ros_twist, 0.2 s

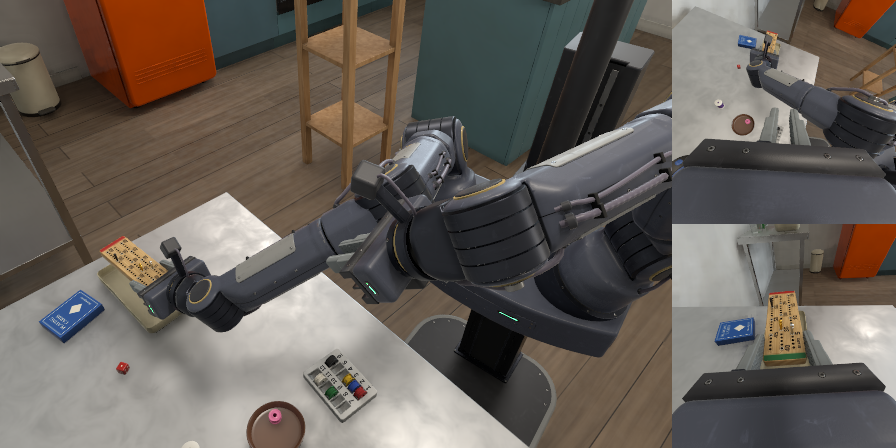R 564 -485 94, -2 -91 -40, -100 2 0, 55. L 502 -91 365, -7 -73 -68, -99 -5 16, 15. Camera 819 145 799, -57 -44 -69, -62 78 0

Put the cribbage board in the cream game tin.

right_twist: {linear: {x: 0.018, y: -0.019, z: -0.091}, angular: {x: 0.00, y: 0.00, z: -0.21}}
right_gripper: {position: 0.045}
left_twist: {linear: {x: 0.000, y: -0.002, z: 0.000}, angular: {x: 0.00, y: 0.00, z: 0.00}}
left_gripper: {position: 0.015}
